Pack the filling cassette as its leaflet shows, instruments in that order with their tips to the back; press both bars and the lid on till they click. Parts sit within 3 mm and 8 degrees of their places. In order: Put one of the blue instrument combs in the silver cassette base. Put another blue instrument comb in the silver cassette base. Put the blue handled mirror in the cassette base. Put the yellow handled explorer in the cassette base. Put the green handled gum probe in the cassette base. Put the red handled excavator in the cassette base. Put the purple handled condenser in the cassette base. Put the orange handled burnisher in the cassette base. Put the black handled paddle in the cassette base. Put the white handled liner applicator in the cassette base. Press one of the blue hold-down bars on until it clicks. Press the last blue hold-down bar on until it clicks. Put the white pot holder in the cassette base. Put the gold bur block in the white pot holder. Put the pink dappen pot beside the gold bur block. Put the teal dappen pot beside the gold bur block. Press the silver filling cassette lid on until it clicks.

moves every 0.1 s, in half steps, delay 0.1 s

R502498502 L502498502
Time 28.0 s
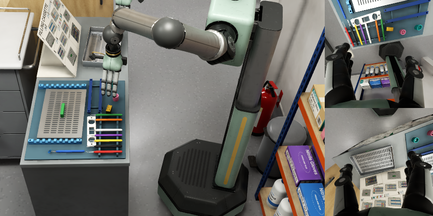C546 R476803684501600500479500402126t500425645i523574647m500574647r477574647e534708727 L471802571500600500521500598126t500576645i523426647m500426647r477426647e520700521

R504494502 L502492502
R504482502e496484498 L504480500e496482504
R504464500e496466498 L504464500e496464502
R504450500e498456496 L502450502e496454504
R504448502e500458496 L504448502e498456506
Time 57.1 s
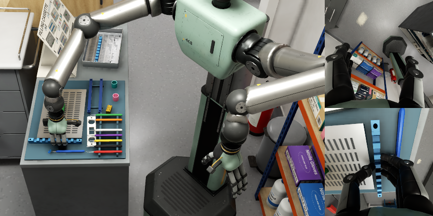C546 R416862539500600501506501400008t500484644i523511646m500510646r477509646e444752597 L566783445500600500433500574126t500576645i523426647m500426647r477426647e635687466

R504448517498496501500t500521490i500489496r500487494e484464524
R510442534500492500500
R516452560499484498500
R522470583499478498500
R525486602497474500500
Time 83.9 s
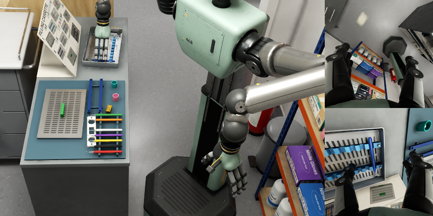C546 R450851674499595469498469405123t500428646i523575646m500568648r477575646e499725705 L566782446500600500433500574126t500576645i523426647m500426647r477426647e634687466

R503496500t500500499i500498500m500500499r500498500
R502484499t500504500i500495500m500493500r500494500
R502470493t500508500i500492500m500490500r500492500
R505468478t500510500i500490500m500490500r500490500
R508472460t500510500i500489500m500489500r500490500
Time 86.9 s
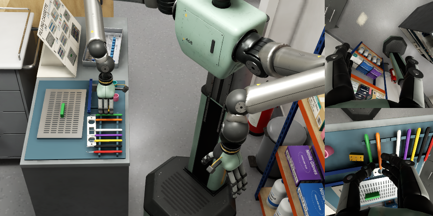C546 R463849570501599484505484401013t500483645i523514646m500514646r477514647e441745643 L566783445500600500433500574126t500576645i523426647m500426647r477426647e634687466

R513502424503498500500
R513502424503498500500r500500499
R513502424503500500500
R514506429503500500500
R510508437501498502500
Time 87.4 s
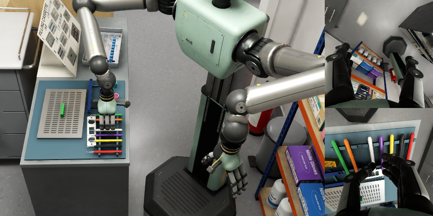C546 R466851549501599487506487401013t500484645i523515646m500515647r477514646e439748618 L566783445500600500433500574126t500576645i523426647m500426647r477426647e635687466

R507514458501498502500
R505518481
R502514496
hold
hold
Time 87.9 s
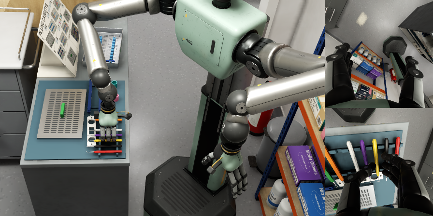C546 R467854541501599489507489401013t500484645i523515646m500515647r477514646e440750611 L567783445500600500433500574126t500576645i523426647m500426647r477426647e635687466

hold
hold
hold
R500498503
R499498506
hold
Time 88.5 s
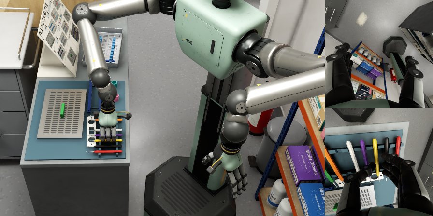C546 R467854541501599488507488401013t500484645i523515646m500515647r477514646e440750611 L566783445500600500433500574126t500576645i523426647m500426647r477426647e635687466

hold
hold
hold
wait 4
R500508503
R498518501
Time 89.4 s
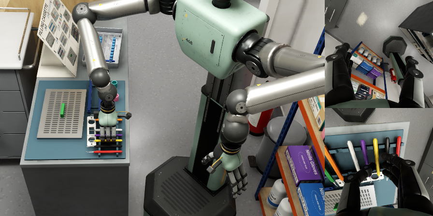C546 R467855542501599488507488401013t500484645i523515646m500515647r477514646e440751611 L567783445500600500433500574126t500576645i523426647m500426647r477426647e635687466

R498524501e502506490
R500524503
R500520503
R501514502
R501508502
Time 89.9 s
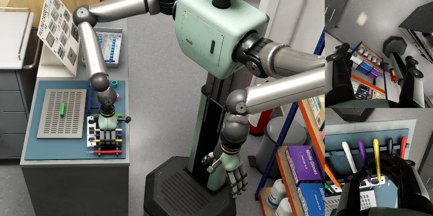C546 R467861541501599489507489401013t500484645i523515646m500515647r477514646e441753610 L566783445500600500433500574126t500576645i523426647m500426647r477426647e635688466

hold
hold
hold
Rt500504500i500496500m500496500r500497500
Rr500496500
Rt500505500i500495500m500495500
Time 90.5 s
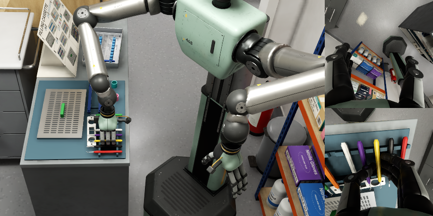C546 R467861542501599489507489401008t500486645i523512647m500512647r477512646e441753610 L566783445500600500433500574126t500576645i523426647m500426647r477426647e635688466

Rt500499500i500495500m500495500r500496500
Rt500501500i500499500m500499500r500501500
Rt500505498i500498499m500498499r500499500
Rt500511496i500497498m500497498r500498499
Rt500513495i500495498m500495498r500495498
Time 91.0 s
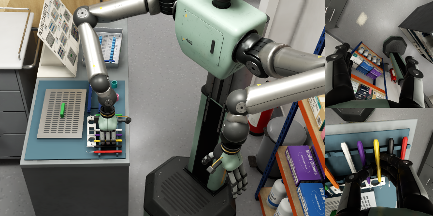C546 R467861541501599488507488401006t500487645i523511647m500511647r477511646e441753610 L566783445500600500433500574126t500576645i523426647m500426647r477426647e635688466

R500488503
R501472504r500495498
R498460517
R497454534i500494497m500494497
R493462558
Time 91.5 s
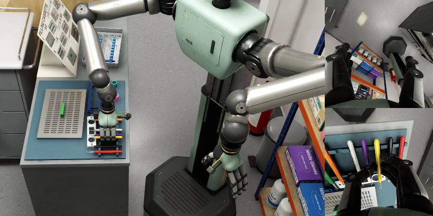C546 R466854545500599488507488401005t500488645i523511647m500511647r477511646e440749614 L566783445500600500433500574126t500576645i523426647m500426647r477426647e635688466

R490480581502502499500
R488494598
R486498605500502500500e505482600
R487500610
R487500607500502500500
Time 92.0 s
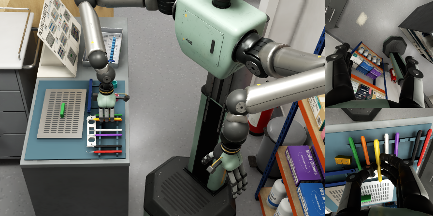C546 R463851570500599488505488401005t500488645i523511646m500511646r477511646e441745640 L566783446500600500433500574126t500576645i523426647m500426647r477426647e635687466

R489500608
R487500607500502500500
R489500608
R489500608500502500500
R489500608
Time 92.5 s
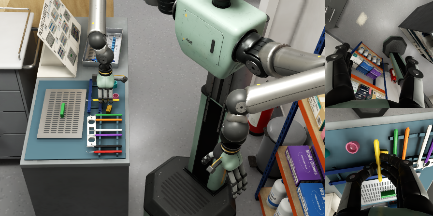C546 R460851599500599488503488401005t500488645i523511646m500511646r477511646e453740671 L566783446500600500433500574126t500576645i523426647m500426647r477426647e634687466

R487500607500502500500
R487498607
R488498604500502500500
R487500607e578476565
R487500607500502500500e576480557
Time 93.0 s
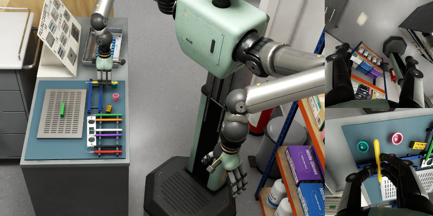C546 R456851627500599488502488401005t500488645i523511646m500511646r477511646e473733692 L566783446500600500433500574126t500576645i523426647m500426647r477426647e634687466

R489498605e574478548
R490498607500502500500
R489500608
R489498605501502502500
R488498604501504502500
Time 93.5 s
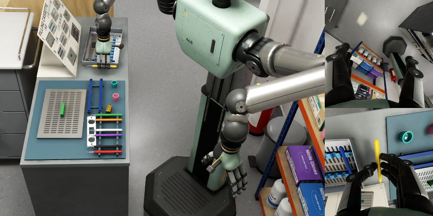C546 R453851656500599488500488401005t500488645i523511646m500511646r477511646e490727702 L566782446500600500433500574126t500576645i523426647m500426647r477426647e634687466

R489498605e537486513
R490502597500502500500e530494511
R492504582
R495510554i500495499m500494498
R497518528
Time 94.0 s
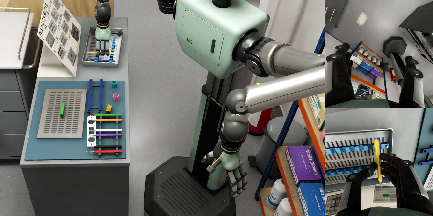C546 R450853679500599488499488401005t500488645i523511646m500511646r477511646e497724704 L566782446500600500433500574126t500576645i523426647m500426647r477426647e634687466

R499516511
hold
hold
hold
hold
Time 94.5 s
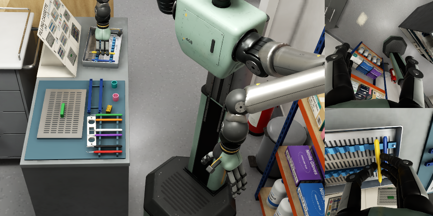C546 R450855680500599488499488401005t500488645i523511647m500511646r477511646e496725704 L566782446500600500433500574126t500576645i523426647m500426647r477426647e634687466

hold
hold
R503500497
hold
R503498497
hold
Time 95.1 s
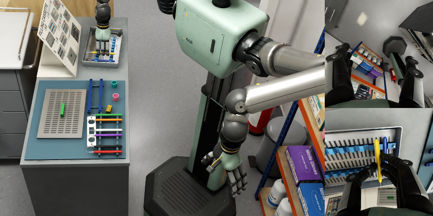C546 R450855680500599488499488401005t500488645i523511647m500511646r477511646e496725704 L566783446500600500433500574126t500576645i523426647m500426647r477426647e634687466

hold
hold
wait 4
R501506502502502499500
R503514503
R501522502503500500500
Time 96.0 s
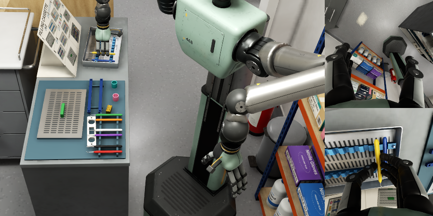C546 R450856680501599489498489401005t500488645i523511647m500511646r477511646e494726703 L566782446500600500433500574126t500576645i523426647m500426647r477426647e634687466

R501524502503500500500
R503520500
R503514500
hold
hold
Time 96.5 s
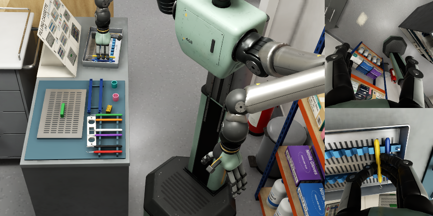C546 R450861680501600490498490401005t500488645i523511647m500511646r477511646e491728702 L566782446500600500433500574126t500576645i523426647m500426647r477426647e634687466

hold
hold
Rt500506498i500497499m500497499r500497499
Rt500501500i500499500m500499500r500499500
Rt500499500i500501500m500501500r500501500
hold
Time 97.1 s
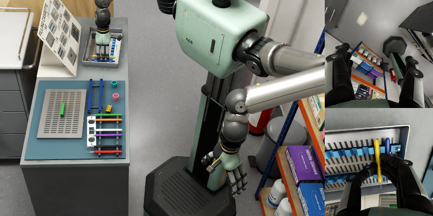C546 R450861680501600490498490401007t500487646i523511647m500511647r477511646e491728702 L566783446500600500433500574126t500576645i523426647m500426647r477426647e634687466

Rt500499500i500502500m500501500r500502500
Rm500502500
Rt500498499i500503500m500502500r500503500
hold
Ri500503500r500503500
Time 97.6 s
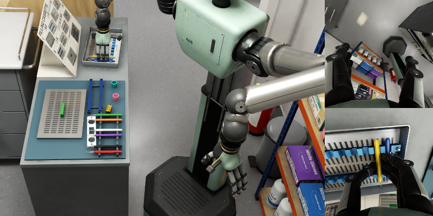C546 R450861680501600490498490401011t500485645i523513647m500513647r477513646e491728702 L566782446500600500433500574126t500576645i523426647m500426647r477426647e634687466

hold
R503492500
R503478500
R503466500r500499500
R503464500i500499500e526490510
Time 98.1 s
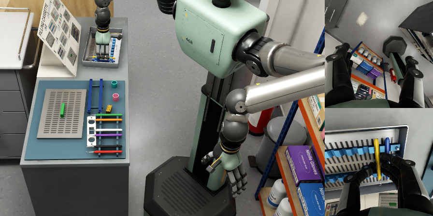C546 R450858680501600490498490401013t500484645i523515647m500514647r477515646e493726703 L566783446501600500433500574126t500576645i523426647m500426647r477426647e634687466

R503472500
hold
R501496502
hold
hold
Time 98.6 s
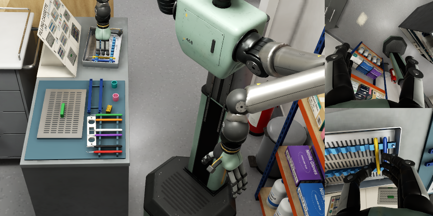C546 R450854680501600490498490401013t500484645i523514647m500514647r477514646e496725704 L566782446500600500433500574126t500576645i523426647m500426647r477426647e634687466

R503482497t500497501i500504500m500504500r500504501
R505466493500498500500t500493501i500507500m500508500r500507501
R507466484500492500500t500493500m500507500
R509474467500484500500t500495500
R509486448500476500500
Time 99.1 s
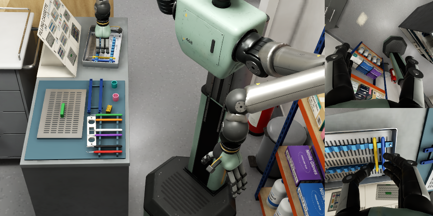C546 R451848678501600490502490401025t500478645i523520647m500520647r477520647e498722704 L566782446500600500433500574126t500576645i523426647m500426647r477426647e634687466

R510496434501470502500
R513502424503466500500
R514502420502464499500e464518488
R515502418500462500500e458518483
R516502422501462502500e456516482
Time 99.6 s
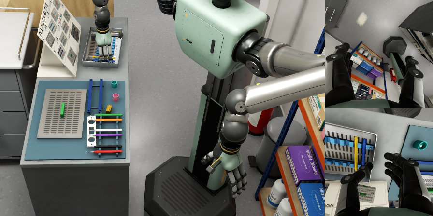C546 R453848658504600492532491406027t500477645i523521647m500521647r477521647e489725701 L566783446501600500433500574126t500576645i523426647m500426647r477426647e634687466

R517502421501462502500
R515502418500462500500
R514502420500464500500
R515502418501464502500
R514502420501462502500
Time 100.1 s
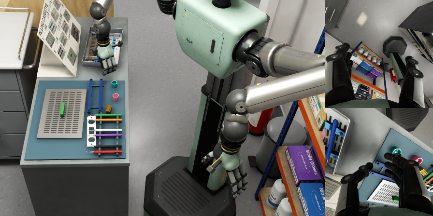C546 R457849637505600494563492422027t500477645i523521647m500521647r477521647e474731693 L566783446500600500433500574126t500576645i523426647m500426647r477426647e634687466

R516502419500462500500
R516502419500464500500
R515502418501462502500
R514502420501462502500
R514502420500464503500
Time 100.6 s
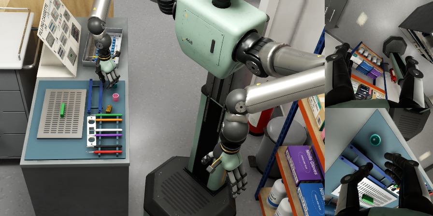C546 R460850614506600497586493450027t500477645i523521647m500521647r477521647e458739677 L566783446500600500433500574126t500576645i523426647m500426647r477426647e634687466

R516502422498464501500
R516502422500464500500e451524416
R513502434501470502500e459518422
R511506447501476502500e470518436
R507514468500484500500e483514457
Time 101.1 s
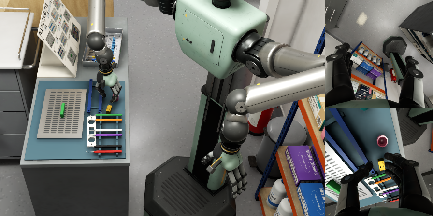C546 R464851595506600499597494478027t500477645i523521647m500521647r477521647e447745658 L566783445500600500433500574126t500576645i523426647m500426647r477426647e634687466

R506520485500492500500
R502514496
hold
R501500502498500501500
hold
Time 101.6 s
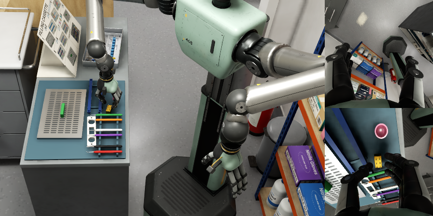C546 R464854591506600500599494484027t500477645i523521647m500521647r477521647e445747654 L566783446500600500433500574126t500576645i523426647m500426647r477426647e635687466

hold
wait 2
R500498503
R501498504
hold
hold
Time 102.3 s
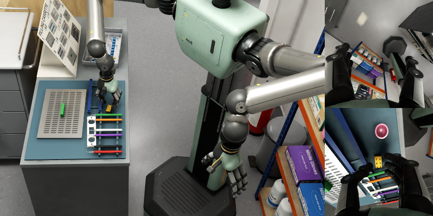C546 R464854591505600499599495484027t500477645i523521647m500521647r477521647e446747655 L566783446500600500433500574126t500576645i523426647m500426647r477426647e634687466

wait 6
R501506502
R501512502
R501518502
R500522500
R500524500
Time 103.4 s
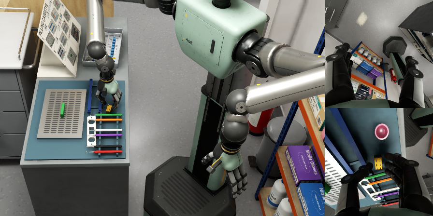C546 R464857591505600500599495484027t500477645i523521647m500521647r477521647e446749654 L566783446500600500433500574126t500576645i523426647m500426647r477426647e634687466

R501520502
R501516502
R501510502
hold
hold
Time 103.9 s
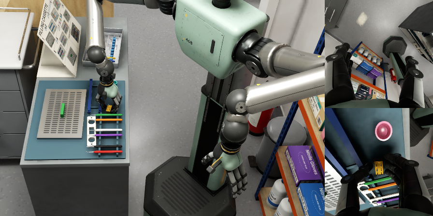C546 R464862591505600499599495484027t500477645i523521647m500521647r477521647e446751653 L566783446500600500433500574126t500576645i523426647m500426647r477426647e634687466

R501500502
hold
Rt500502500i500498500m500498500r500497500
Rt500506500i500495500m500495500r500494500
Ri500495500m500495500
Rt500506500i500495500m500495500r500494500
Rt500501500i500495500m500495500r500498500
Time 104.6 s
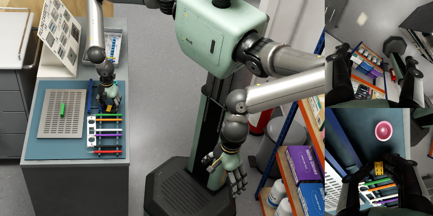C546 R464862591505600499599495484019t500481645i523517647m500518647r477517647e446751653 L566783446500600500433500574126t500576645i523426647m500426647r477426647e634687466

Ri500495500m500499500r500499499
Ri500495500
Ri500494500
Ri500494499
Ri500494500
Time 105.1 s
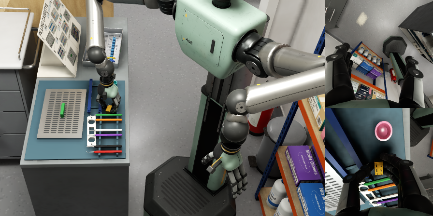C546 R464862591505600499599495484019t500480646i523510647m500517647r477516647e446751653 L566783446500600500433500574126t500576645i523426647m500426647r477426647e634687466

Rt500503499i500499500m500498499
Rt500506498i500499499m500496499r500497499
Rt500509496i500499498m500494498r500495498
Rt500510496i500498498
Rt500509497m500493498
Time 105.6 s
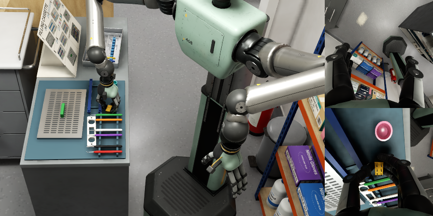C546 R464862591505600499599495484017t500482645i523506645m500517647r477516646e446751653 L566783446500600500433500574126t500576645i523426647m500426647r477426647e634687466

Ri500499500r500495499
R503498503
R503498510
R504498517
R505498519
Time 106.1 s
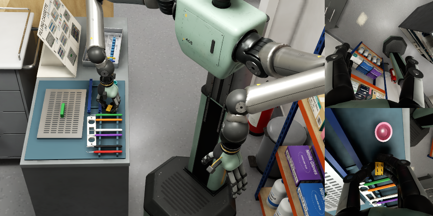C546 R464862592505600499599495484017t500483645i523505645m500517647r477515647e446750654 L566783445500600500433500574126t500576645i523426647m500426647r477426647e634687466

R504500517
R503500510
hold
R501498502
hold
Rt500505498m500494498r500496498
